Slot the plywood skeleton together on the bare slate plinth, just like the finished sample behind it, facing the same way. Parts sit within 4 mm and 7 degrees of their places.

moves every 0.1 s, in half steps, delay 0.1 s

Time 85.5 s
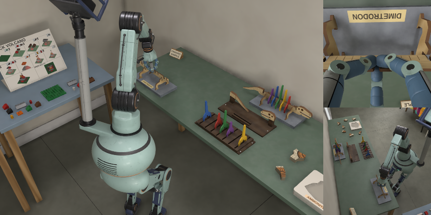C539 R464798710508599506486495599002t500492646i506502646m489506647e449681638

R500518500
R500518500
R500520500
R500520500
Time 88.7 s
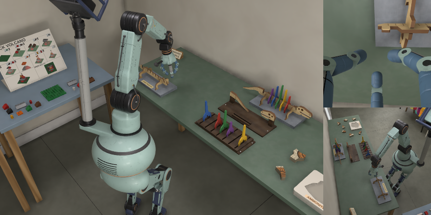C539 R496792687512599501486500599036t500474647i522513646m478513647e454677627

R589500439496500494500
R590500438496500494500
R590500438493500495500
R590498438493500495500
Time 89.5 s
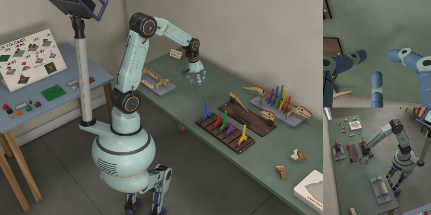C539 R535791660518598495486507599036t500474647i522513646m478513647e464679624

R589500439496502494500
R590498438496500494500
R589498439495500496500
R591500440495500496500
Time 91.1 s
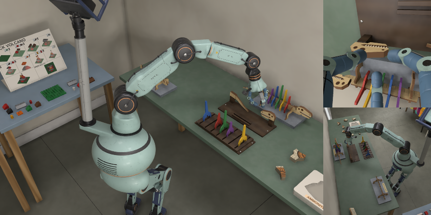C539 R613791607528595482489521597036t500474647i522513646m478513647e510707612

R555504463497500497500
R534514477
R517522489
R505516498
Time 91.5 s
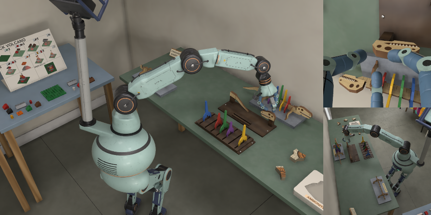C539 R623793600529594481489523597036t500474647i522513646m478513647e519720607

hold
hold
hold
R500512500
R500522500
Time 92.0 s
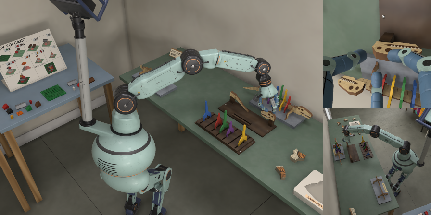C539 R623794600529594481489523597036t500474647i522513646m478513647e519721607

R500528500
R502528501
R502528501
R500526500
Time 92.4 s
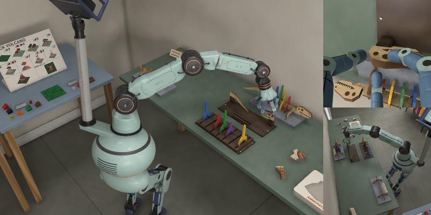C539 R623800600529594481489523597036t500474647i522513646m478513647e520722607

hold
R500504500
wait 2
Rt500505500i496498500m504498500
hold
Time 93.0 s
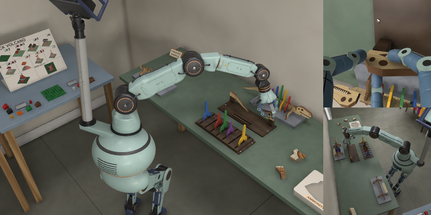C539 R623803600529594481489523597036t500474647i522513646m478513647e520724607

Rt500505500i496498500m504498500
Rt500505500i496497500m505497500
Rt500505500i496497500
Rt500505500i496497500m504497500
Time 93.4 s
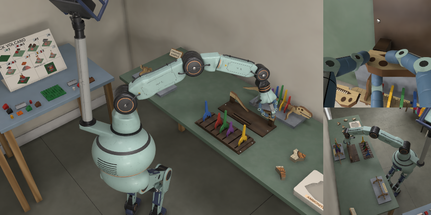C539 R623803600529594481489523597026t500480647i519511647m482510647e520724607

Rt500499500i495498500m501500500
Ri495498500
Ri494498499
Ri494497499
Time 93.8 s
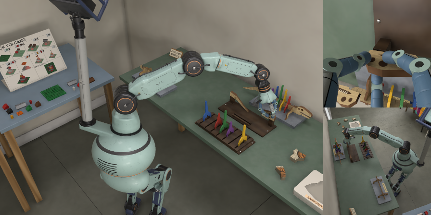C539 R623803600529594481489523597022t500481647i516508647m483510647e520723607

Ri493497499
hold
Ri493498499
Ri492498499
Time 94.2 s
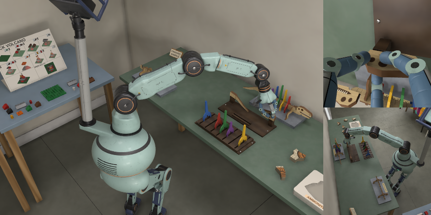C539 R623803600529594481489523597020t500480647i513505648m483510647e520723607

hold
Rt500501499m502499499
Rt500506498i490498495m508496497
Rt500510496i485495491m513493494
Rt500511495i482493488m516491491
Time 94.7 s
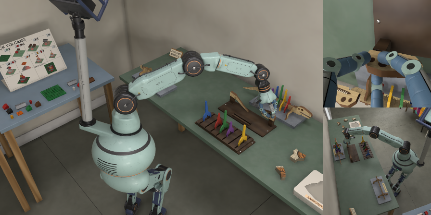C539 R623803600529594481489523597017t500481646i511503649m483510647e520723607

Ri484496490
R502494501t500507497i486500494m517489491
R502486501i487502495m515490492
R500478500
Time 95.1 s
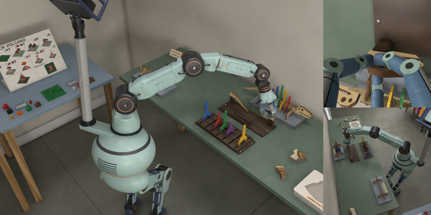C539 R623803600529594481489523597011t500487644i507498645m484510647e520724607

R500474500i486502494m515489491
R500474500t500504498i488504496m513490493
R500476500t500502499i490506498m511491494
R500484500m511490494
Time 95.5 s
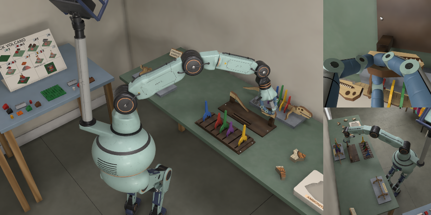C539 R623798600529594481489523597010t500487645i507498645m484510647e520722607

R500492500
Rm512490493
hold
hold
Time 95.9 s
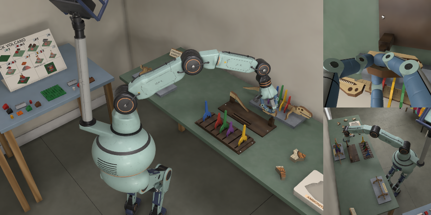C539 R623796600529594481489523597011t500487645i507499646m483510647e519721607

R494486504
R488474510
R469476525
R450484537m513490492
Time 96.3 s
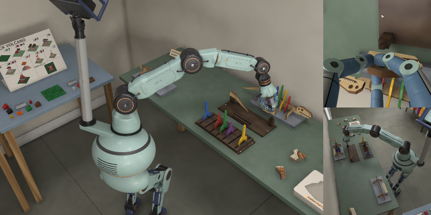C539 R622793601529594481489523597011t500487645i507499646m483510647e518719607

R432488551
R422490560
R416490565
R414490564501500503500t499504498i489506496m515489491
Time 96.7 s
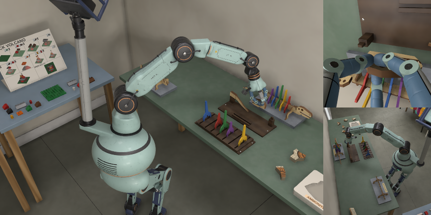C539 R608790611530593481489523597010t500487645i507499646m483509647e507705613

R414490564t499505498i488505496m517488490
R416490565t499506497i487505495
R416488565502500501500t500506497i487497492m516491492
R416490565
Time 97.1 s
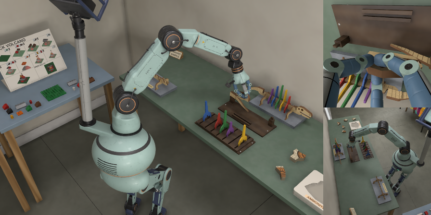C539 R590788625530594481489523597010t500487645i507499646m483509647e494693619

R414490564501498503500
R416490565i487499493
R417492563501500503500
R416494565m515490492
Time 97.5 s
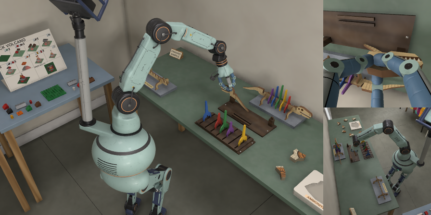C539 R571785639530594482488522597010t500487644i507498645m484510647e481686623

R416494565i486500493
R413494566
R416494565501500503500
R414496564m515489491
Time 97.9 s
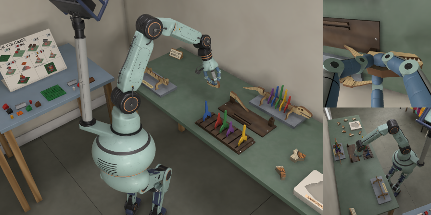C539 R552784653529594482488522597010t500487644i507498645m484510647e470681625

R414498564
R413498566504500501500
R415500566
R416500565i486501493
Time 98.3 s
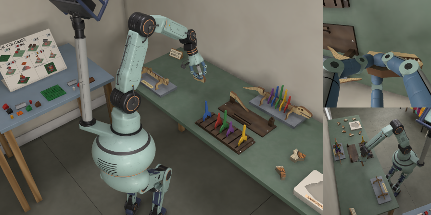C539 R536783665529594482488522597010t500487644i507498645m484509647e462679626

R416502565
R416502565501498503500
R416504565
R413504566
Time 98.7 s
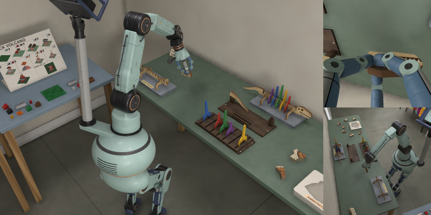C539 R515783681529594483488521597010t500487644i507498645m484509647e457678629

R416506565
R416506565501500503500
R416508565503500503500
R416508565
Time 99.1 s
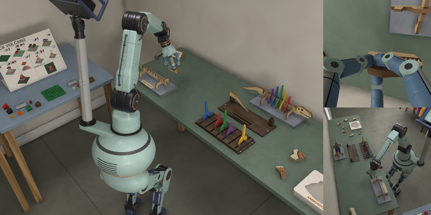C539 R496785695528594484487521597010t500487644i507498645m484509647e453680635

R413508566t500506497i486502493m515488491
R414510564
R414510564t500504498i488504495m513490493
R417508563t500505497i486503494m514489492
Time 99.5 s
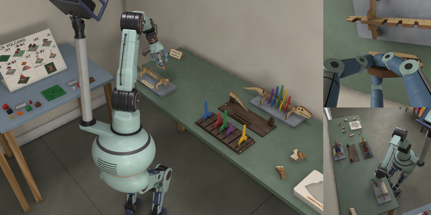C539 R477786709528595484487520597010t500487644i506498645m483509647e449685644

R416508565t500503499i490505497m511491494
R416510565504500501500
R417510563
R420508560t500504498i488503495m514490493
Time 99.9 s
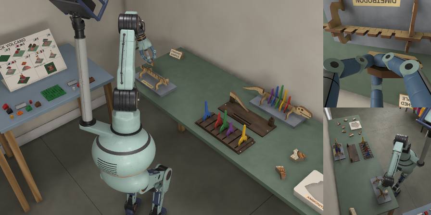C539 R459788723528595485487519597010t500487645i506499645m483509647e443691654

R434508550t500503498i490499495m514493494
R449510539501498503500
R470518523t500502499i491500496m513493494
R486526510
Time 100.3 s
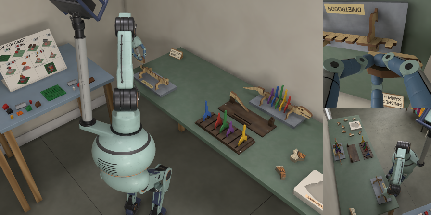C539 R444790734527595486487519597010t500487644i507498645m483510647e437699662

R496518505
Rt500503499m511492495
hold
hold
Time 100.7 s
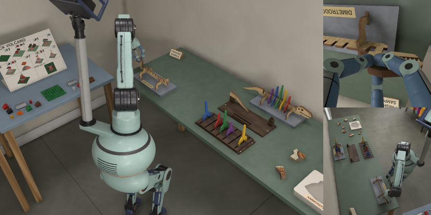C539 R442794736527595486486518597010t500487645i507498645m483510647e436701664

R501504496503506499500
R501508496505510498500
R501508498503508499500
R501506498
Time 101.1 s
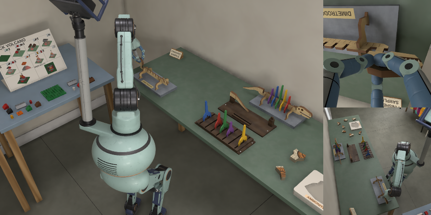C539 R443795735527595487490516598010t500487645i507498645m483510647e436701664

R501508498i490501496m511491494
R500510500
R500514500
R500518500
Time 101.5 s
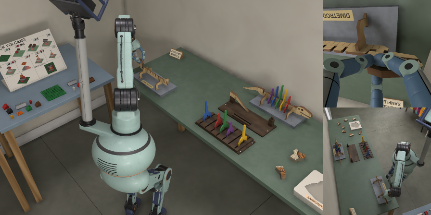C539 R443796735527595486492517598010t500487645i507498645m483509647e436702664

R500514500
R500508500
R500504500
hold
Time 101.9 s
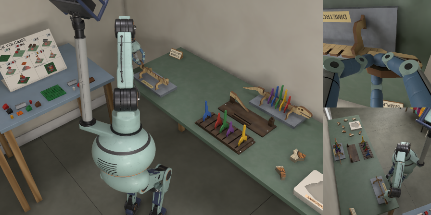C539 R443799735527595486492517598010t500487645i507498645m483509647e436702665

hold
Ri493500497m509493496
Rt500501500i497501499m503498499
Rt500499500i501501500m499501500
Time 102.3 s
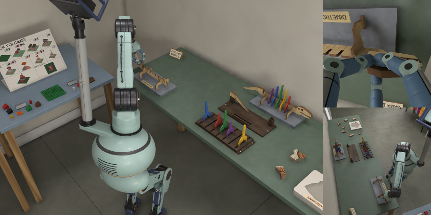C539 R443799735527595486492517598010t500487645i507498645m483509647e436703665

Rt500497500i503502500m497502500
Rt500494500i505503500m496502499
Rt500489501i517513501m492505499
Ri515513501m495503499
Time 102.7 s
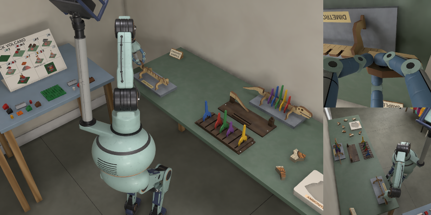C539 R443799735527595486492517598016t500484645i509499645m480511648e436703665

Rt500494501i511511501m499501499
hold
Rt500499501m502499500
Ri500501500
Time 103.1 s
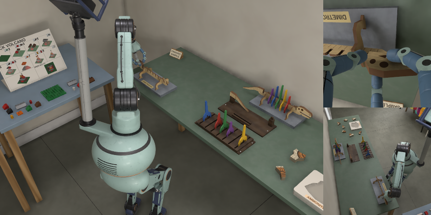C539 R443799735527595486492517598036t500475646i523512646m476514646e436703665

hold
hold
R500482500
R501462498
R506440496500502500500
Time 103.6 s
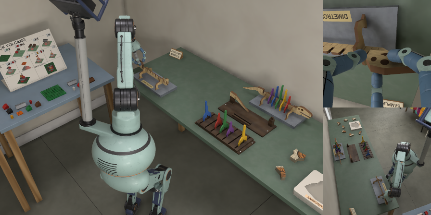C539 R443797735527595486492517598036t500474647i523513646m477513647e436702665

R512430492502504501500
R528442483504512501500
R547460471504520501500
R565482463504526501500
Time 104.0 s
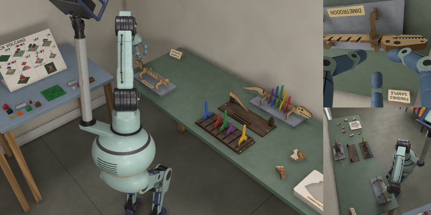C539 R447784732525596487498514599036t500474647i523513646m477513647e438696659

R577498454506532502500
R583506450508534501500
R584506448508534501500
R584506448507534503500
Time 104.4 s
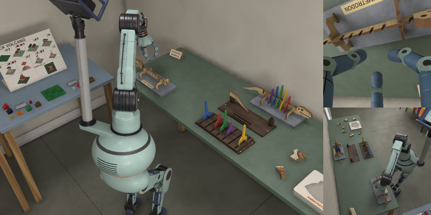C539 R464784722521597486521509597036t500474647i523513646m477513647e445690652

R584506448507534503500
R583506450506534502500
R583506450506534502500
R584508448508536501500
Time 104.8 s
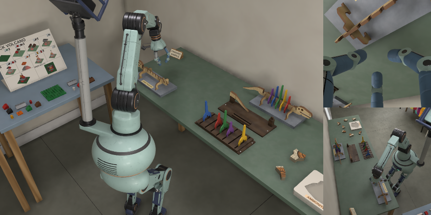C539 R482785711515598487545505589036t500474647i523513646m477513647e452686644

R584508448508534501500
R583506450507534503500
R583506450506534502500
R584506448506534500500
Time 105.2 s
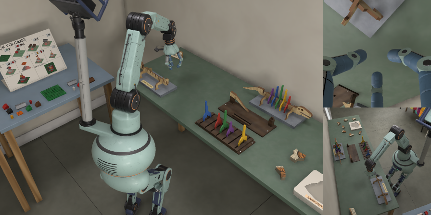C539 R500787700509599489567502574036t500474647i523513646m477513647e458684639

R584506448508534501500
R584506448508534501500
R584508448506536502500
R584508448506534502500
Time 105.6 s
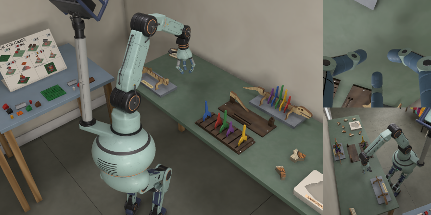C539 R518788689506600493584499554036t500474647i523513646m477513647e464684635

R581508449508534501500
R584506448508534501500
R584506448506534500500
R582508447506534502500
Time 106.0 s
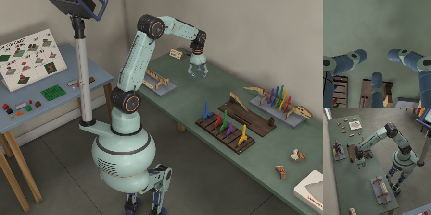C539 R536790678502600498595498530036t500474647i523513646m477513647e473686632

R581506449508534501500
R581506449508534501500
R581508449506534500500
R583508450506534500500
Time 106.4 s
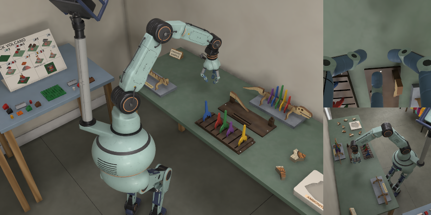C539 R554791667500600503600499505036t500474647i523513646m477513647e483690630

R584508448507536503500
R581506449507534503500
R576506452506532500500
R567508457506528500500
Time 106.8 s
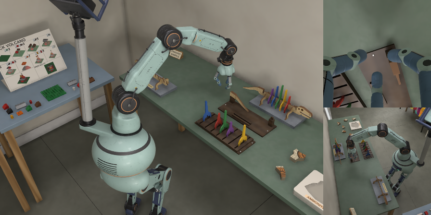C539 R572793656500600508598502479036t500474647i523513646m477513647e494696626

R556510465506522500500
R534518478503514499500
R514524490501508498500
R505518498
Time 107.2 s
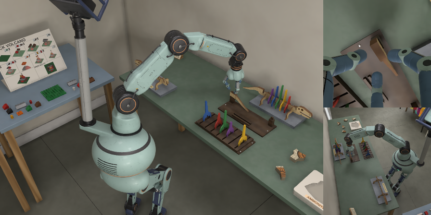C539 R582796649501599511593503465036t500474647i523513646m477513647e502702622

R501508498500500500500
R500500500
hold
R499502502
R495510502
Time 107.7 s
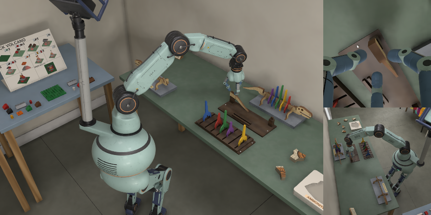C539 R582797649501599511593503464036t500474647i523513646m477513647e503703622

R492518504499500497500
R495522502
R497526501
R500528500
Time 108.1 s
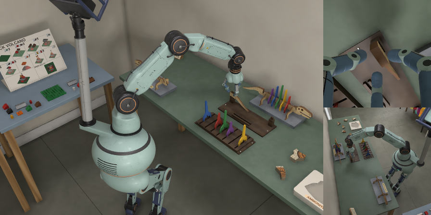C539 R581801650502599511593502464036t500474647i523513646m477513647e503703623

R500526500
R500514500
hold
R500500500
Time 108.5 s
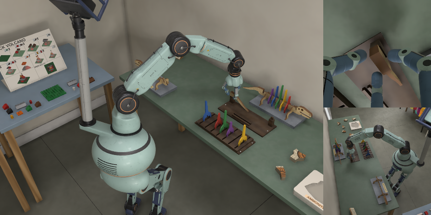C539 R581806650502599511593502464036t500474647i523513646m477513647e504705623

hold
Rt500506500i496498500m504498500
hold
Rt500506500m504498500
Rt500506500i496498500m505497500
Rt500506500i496498500
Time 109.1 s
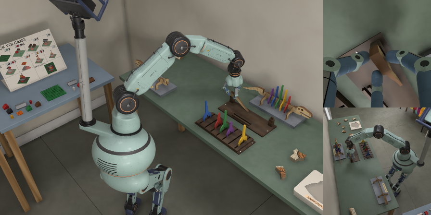C539 R581806650502599511593502464027t500480647i519511646m481511647e504705623

Rt500506500i496498500m505497500
Rt500501500i501500500m505497500
Ri501500500m505497500
Rt500499499m505497499
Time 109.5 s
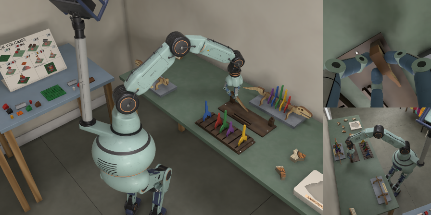C539 R581806650502599511593502464019t500485647i518510647m485508647e504705623

Rm506497499
hold
Rt500501499i498499499m502500499
Rt500505498i493496497m506498496
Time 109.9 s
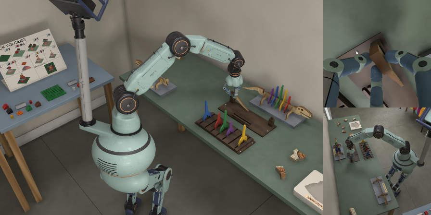C539 R581806650502599511593502464017t500484647i519511647m489505647e504705623

Rt500509496i488493494m511495493
Rt500509496i487493494m512495493
R500492500t500506498i490495496m508497496
R500482500t500504498i490494495m506500497
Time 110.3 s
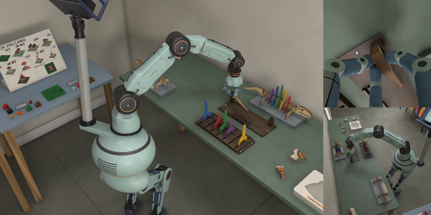C539 R581806650502599511593502464011t500488645i518510646m492501644e504705623

R502476501m506501498
R502474501
R500476500
R500478500
